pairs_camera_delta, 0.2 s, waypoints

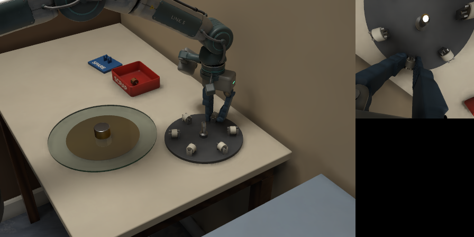R 96 -8 1311, 1 82 57, -90 -24 36, 20. Base. Camera 777, -2 -82 -58

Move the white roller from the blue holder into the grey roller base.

position x=+0 y=+0 z=+1 rotation rx=+0.4 ry=-0.1 rz=+0.2 grip=+13 | base forward=+0 left=+0 turn_left=+0.0
